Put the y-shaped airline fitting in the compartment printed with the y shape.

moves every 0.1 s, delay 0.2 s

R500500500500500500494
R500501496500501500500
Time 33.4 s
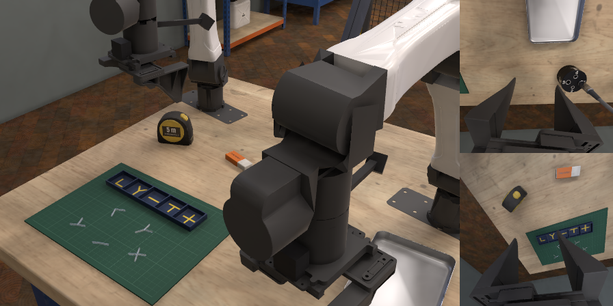C532 R470594450501600502570501429075 L532606346501600501570500429075

R499502491499503501493
R497504479498505502500
R495506466497506503493
R493509456497507503500
R492512451497508503494
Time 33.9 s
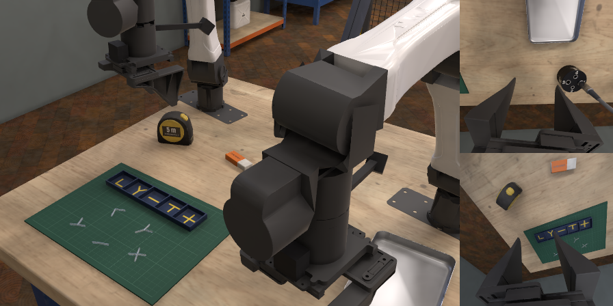C532 R469595440498600499565501424055 L532606346501600501570500429075

R493514448498508503500
R494516447498508503493
R494519447498508504500
R493522449498508504494
R493527451498508504500
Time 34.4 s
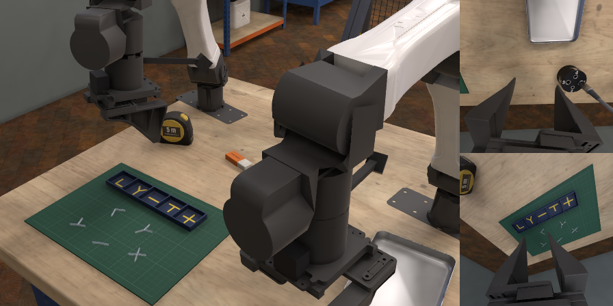C532 R466602417493600496555500416042 L532606346501600501570500429075

R492532456498508503500
R494533466498508503500
R496531476498508504500
R499524487499507503500
R500517494499505502500
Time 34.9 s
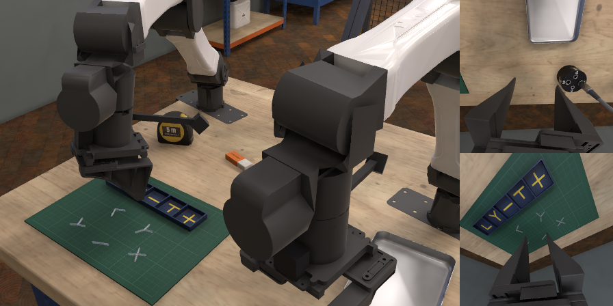C532 R463615398487599494543500410036 L532606346501600501570500429075

R500511499500503501500
hold
hold
R500502500500500501481
R501507500
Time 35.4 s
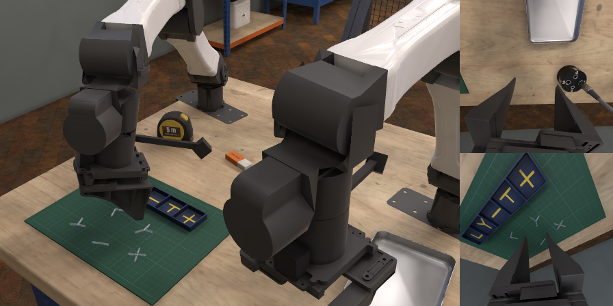C532 R463620397485599494538500408036 L532606346501600501570500429075

R502512500
R502514500
R501515499499501501500
R501512499
R500508500
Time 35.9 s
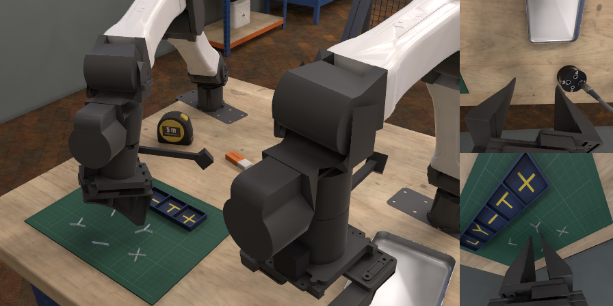C532 R464626397484598494538500407017 L532606346501600501570500429075

R500505499
R501504499
R499503500
R500503500
R501503501
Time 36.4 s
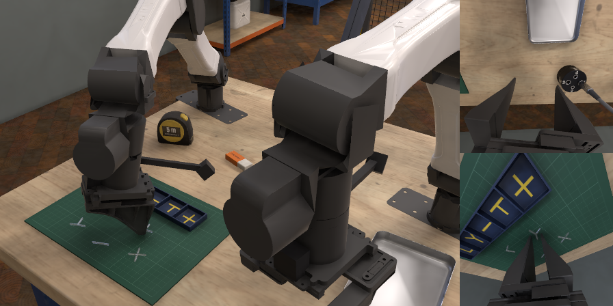C532 R463630396483598493537500407017 L532606346501600501570500429075

hold
hold
R500504501500500500497
R500505501500500500496
R501505500501500500497
R500505500501500500500
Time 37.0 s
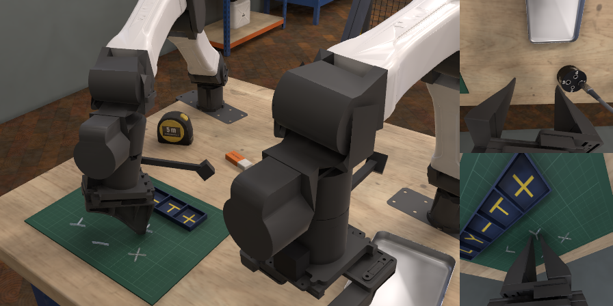C532 R464630397483598493538500407011 L532606346501600501570500429075

R500504499500500500497
hold
R500505501501500500497
hold
hold
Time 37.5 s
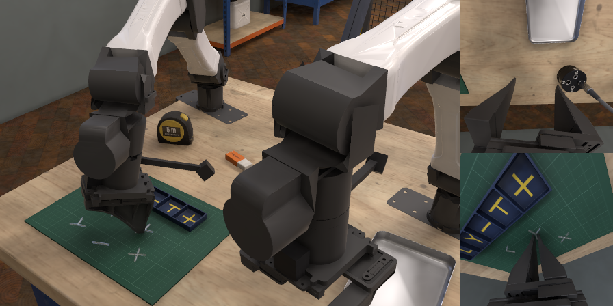C532 R464630396483598493538500407003 L532606346501600501570500429075

hold
hold
R500500500500500500508
R500495501
R501485504500496500500
R500475509500492500500
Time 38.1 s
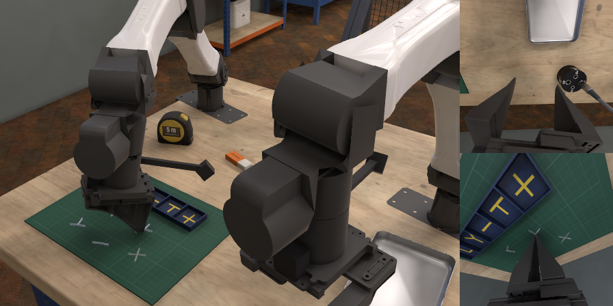C532 R463629397483598493537500407003 L532606346501600501570500429075

R497471518498488500500
R492475528498485500500
R490485539499483500500
R491496541499482500500
R492505540500482499500
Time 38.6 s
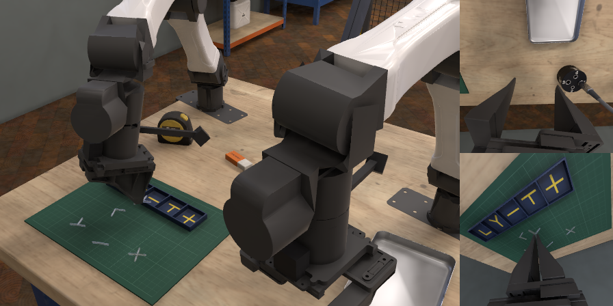C532 R461619408485598489556499417003 L532606345501600501570500429075

R492508533500483499500
R494508521499485500500
R497505513499488500500
R499502506499493500500
hold
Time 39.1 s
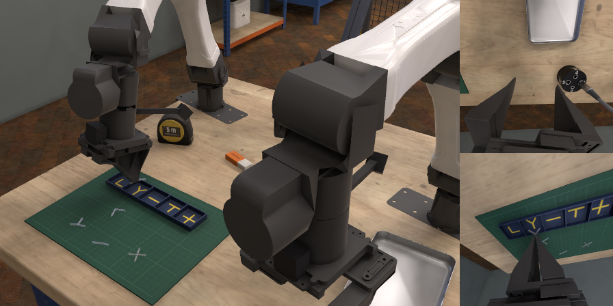C532 R458623422489598485577498436003 L532606346501600501570500429075

hold
hold
R499503500
R499508500
R500511500
R500513500
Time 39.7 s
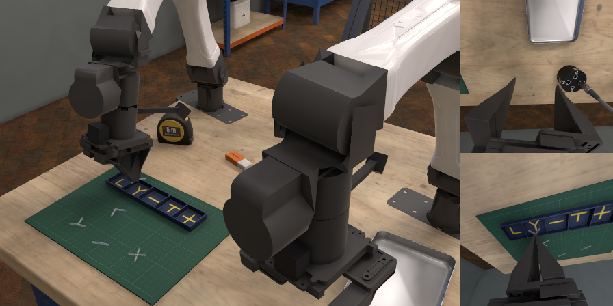C532 R457624422489598484578498437003 L532606345501600501570500429075

R499512501
R500510501
R500508501
R500506501
R500504501
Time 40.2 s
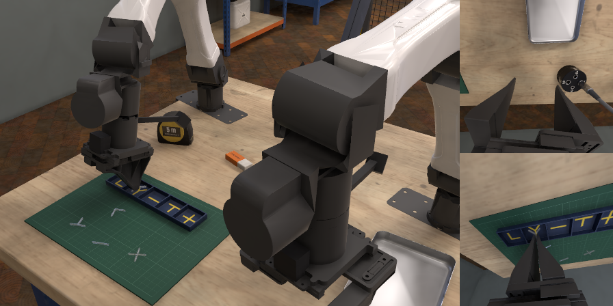C532 R457628422489598484578498437003 L532606346501600501570500429075

hold
hold
R501500501500499499510
R501499501500499499507
R500499501
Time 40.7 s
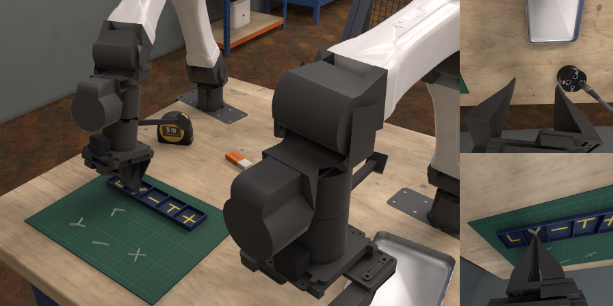C532 R457629422490598484578498437013 L532606346501600501570500429075

R500498501
R500493501
R499486501500501500505
R499474501
R500463502499500500519
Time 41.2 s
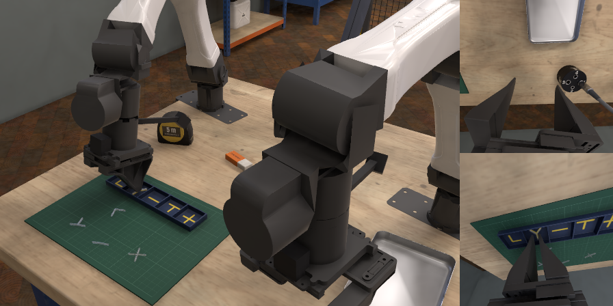C532 R458627423490598485578498437015 L532606346501600501570500429075

R504455507
R507455512499500500506
R507464516
R507477513
R505488508
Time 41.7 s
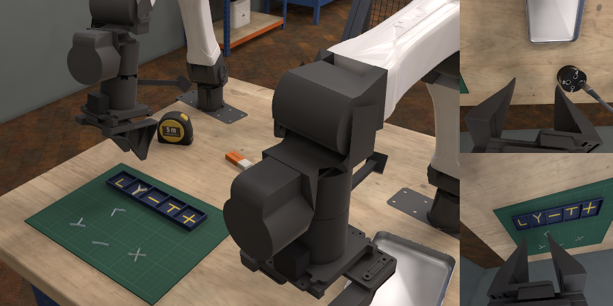C532 R459609427490598484578498437040 L532606346501600501570500429075

hold
hold
hold
hold
hold
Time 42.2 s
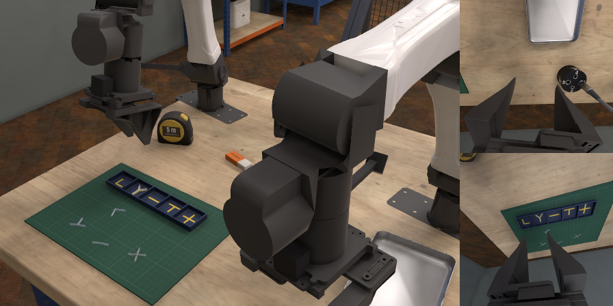C532 R460606429490598484578498437040 L532606346501600501570500429075

hold
hold
hold
hold
hold
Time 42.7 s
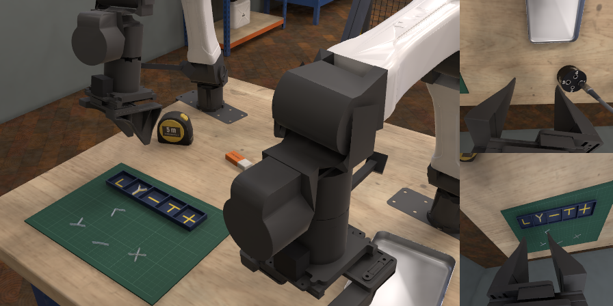C532 R460606429490598484578498437040 L532606346501600501570500429075

done
